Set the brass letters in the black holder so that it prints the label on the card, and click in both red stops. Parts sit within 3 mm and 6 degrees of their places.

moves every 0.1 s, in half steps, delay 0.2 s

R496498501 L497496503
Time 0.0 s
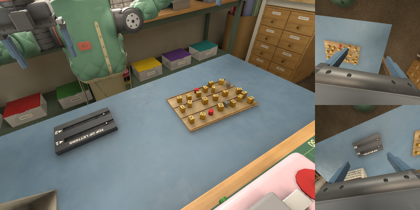C541 R424544350500600500593500536110e312544337 L567537432500600500593500536110e570509555

hold
L497498503
R499498501 L500498503
L501500504500498500500
L501500507
L503502508499498501500e500500500
L504504510e501502501
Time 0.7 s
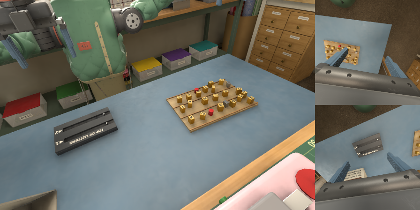C541 R424544350500600500593500536110e312544337 L568537432500600500593500537110e570510556

L506504511499496501500e501504501
L509506511499496501500e501506501
L509508511499496501500e503508503
L509510514499496501500e504512504
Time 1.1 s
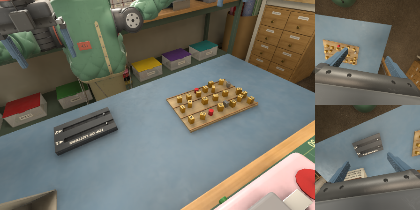C541 R424544350500600500593500536110e312544337 L570539434498600499592502539110e570512558

L510510516499496501500e503512506
L510512516499496501500e503514506
L511514514499496501500e504516504
L511516514499494504500e504516504
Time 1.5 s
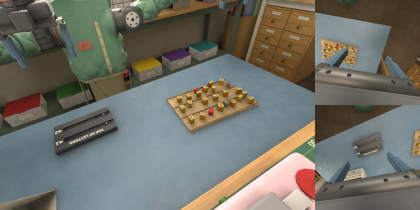C541 R424544350500600500593500536110e312544337 L573542437497600498591504541110e571517561

L510516513499494504500
L509518514497496503500
L509522514499496504500
L509522511499494504500
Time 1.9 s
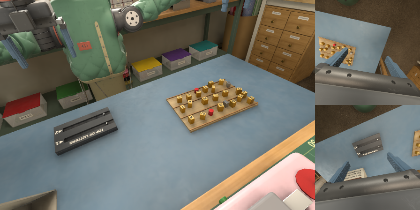C541 R424544350500600500593500536110e312544337 L575546439494600496589507545110e572523564

L507524510499496504500
L506526508499496504500
L506526506499496504500e510532499
L504526504499496504500e514544494
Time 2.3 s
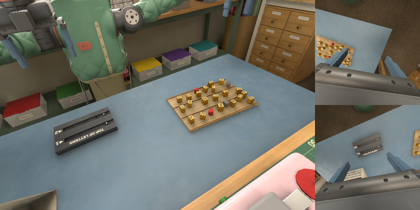C541 R424544350500600500593500536110e312544337 L578552441491599494587511548110e572529567

L503528503499496504500e516546490
L500530500499498504500e516546490
L497530497499498504500e517550486
L496530493499498504500e520556480
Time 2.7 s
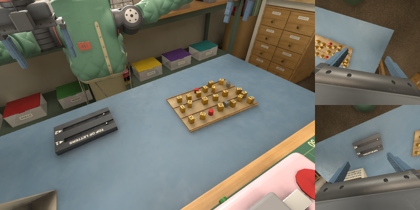C541 R424544350500600500593500536110e312544337 L579559441487599493585515550110e574536568

L494528492499500504500e520556477
L491528489e518550476
L489528486500500503500e518550473
L489526483499500504500e518550470
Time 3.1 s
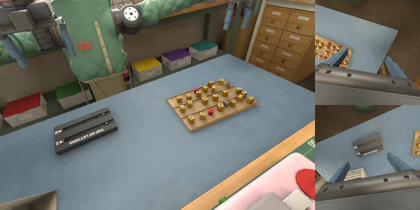C541 R424544350500600500593500536110e312544337 L579566440484598492584518551110e576545566

L489528480499500504500e518548467
L486524477500502503500e518542465
L481524476500502503500e518540462
L479522473499502501500e517536460
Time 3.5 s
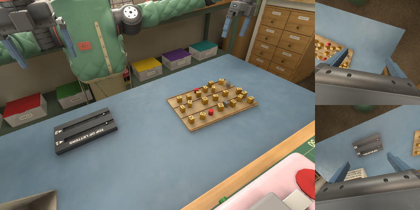C541 R424544350500600500593500536110e312544337 L577573435481598491584521550110e579553561

L479518473500504500500e515532459
L479516473
L477516472500504500500
L476514470500504500500e514526455
